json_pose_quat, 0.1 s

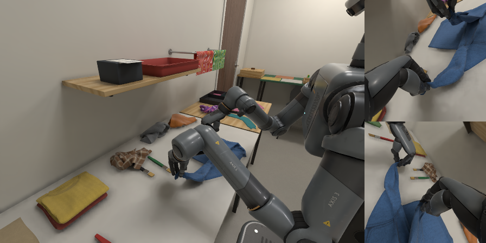R 465 44 921, 0 -1 -100, 84 55 0, 0, tips 14 38 124, 24 51 125, 6 51 126, -13 48 121. L 489 253 860, -1 0 -100, -77 64 1, 0, tips 14 -36 124, 24 -50 125, 6 -53 126, -13 -47 121. Base. Camera 232 672 1317, 47 -77 -43, -85 -53 2
{"right": {"position": [0.465, 0.044, 0.921], "rotation": [0.002, 0.474, 0.880, -0.003], "gripper": 0.000, "thumb": [0.014, 0.038, 0.124], "index": [0.024, 0.051, 0.125], "middle": [0.006, 0.051, 0.126], "ring": [-0.013, 0.048, 0.121]}, "left": {"position": [0.489, 0.253, 0.860], "rotation": [0.004, 0.423, -0.906, -0.004], "gripper": 0.000, "thumb": [0.014, -0.036, 0.124], "index": [0.024, -0.050, 0.125], "middle": [0.006, -0.053, 0.126], "ring": [-0.013, -0.047, 0.121]}, "base": [0.000, 0.000, 0.000]}

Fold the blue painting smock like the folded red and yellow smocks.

{"right": {"position": [0.462, 0.061, 0.906], "rotation": [0.002, 0.465, 0.886, -0.002], "thumb": [0.024, 0.080, 0.100], "index": [0.022, 0.026, 0.111], "middle": [0.006, 0.036, 0.117]}, "left": {"position": [0.491, 0.259, 0.860], "thumb": [0.023, -0.078, 0.100], "index": [0.022, -0.025, 0.111], "middle": [0.006, -0.037, 0.118], "ring": [-0.012, -0.047, 0.121]}}
